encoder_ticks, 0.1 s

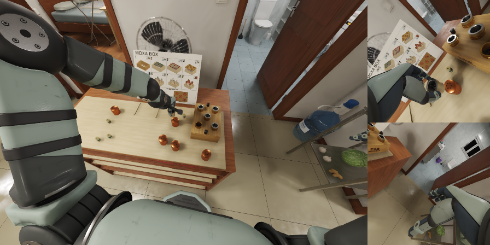R joints 157 1 -82 118 -66 -21 -30, 345 -460 287, 1 -1 -100, 100 -4 1, 81, tips 13 -10 103, 18 89 104, 3 90 105, -11 90 102. L joints 143 13 24 118 26 10 -4, 517 148 141, 1 1 -100, -100 6 -1, 19, tips 13 -17 104, 13 -60 105, 6 -36 57, -9 -35 51. Torso joints 711. Base. Head 11 54. Camera 125 13 614, 57 11 -81, 19 -98 0
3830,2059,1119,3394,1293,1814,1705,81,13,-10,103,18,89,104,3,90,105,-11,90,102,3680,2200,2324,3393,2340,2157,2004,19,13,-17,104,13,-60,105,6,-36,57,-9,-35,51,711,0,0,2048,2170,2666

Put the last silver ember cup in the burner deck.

3831,2059,1118,3394,1293,1814,1705,81,13,-10,103,18,89,104,3,90,105,-11,90,102,3676,2130,2388,3384,2353,2143,2054,4,13,-22,104,13,-55,104,6,-36,57,-9,-35,51,711,0,0,2048,2170,2666
